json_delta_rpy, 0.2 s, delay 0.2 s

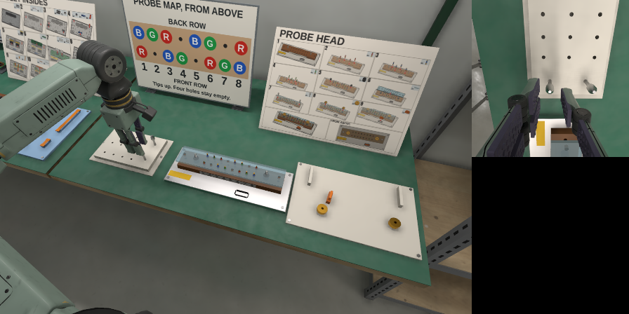R 665 279 84, 0 0 -100, 100 0 0, 26. Base. Camera 280 -122 621, 60 20 -77, 30 -95 -1

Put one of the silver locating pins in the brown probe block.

{"arm": {"position": {"x": -0.1, "y": -0.8, "z": -5.3}}}
